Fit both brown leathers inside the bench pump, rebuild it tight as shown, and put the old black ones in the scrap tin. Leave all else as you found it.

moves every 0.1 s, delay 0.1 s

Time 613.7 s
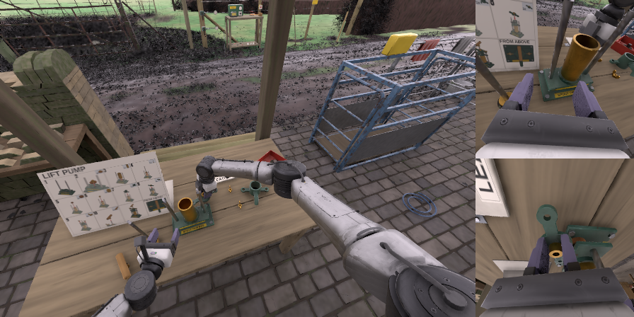C548 R460679352484598488558500419024e540613328 L433662303501531595600500498068e394617194

hold
hold
R500504500
R499509500
R499511500500499500500
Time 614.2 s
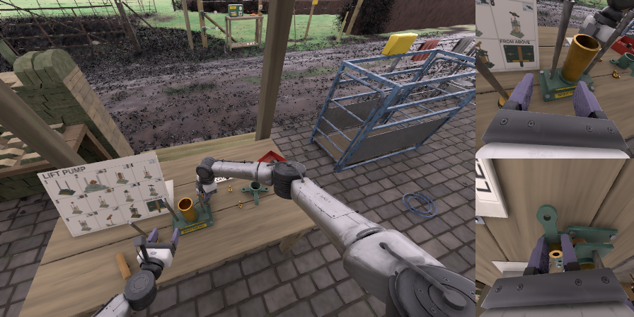C548 R460681352484598488558500419024e540614328 L433662303501531595600500498068e394617194

R499508500
R500504501
R500501501
hold
hold
hold
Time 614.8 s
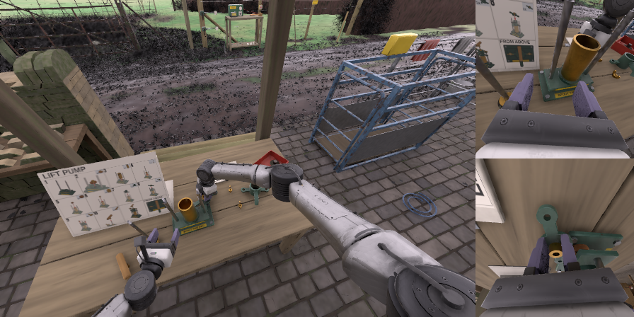C548 R459684352484598488559500419024e539616326 L433662303501531595600500498068e394617194

hold
hold
R499498500
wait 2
R500499501
hold
R501499499
R502499497
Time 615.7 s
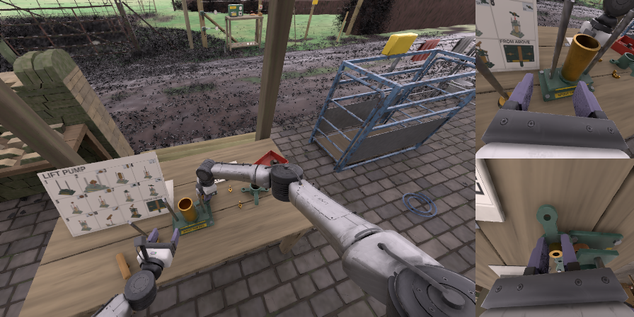C548 R459684352484598488559500419024e538615326 L433662303501531595600500498068e394617194

R503500496
R504499496
R504499496
R505499496
R505500496500501500500
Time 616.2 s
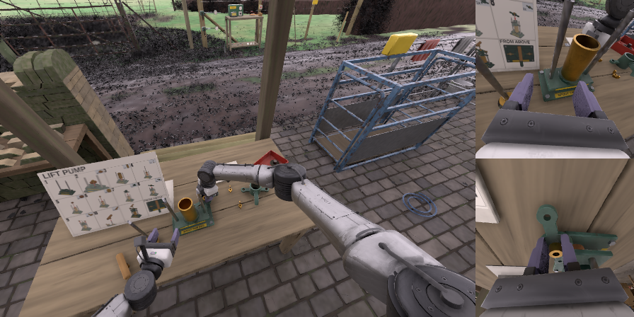C548 R461684349484598488559500419024e542616327 L433662303501531595600500498068e394617194

R505499497500503500500
R505499497500504501500
R504499497500504501500
R504499497500504500500
R504499497500504500500
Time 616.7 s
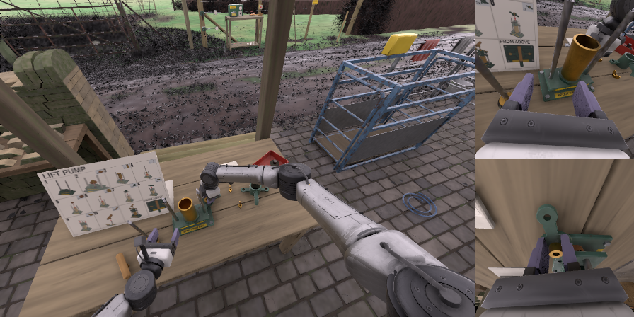C548 R464684348483598490554500416024e546616328 L433662303501531595600500498068e394617194

R504499497500504500500
R505499496499505500500
R504499496499505500500
R504499496500505500500
R504499496500504500500
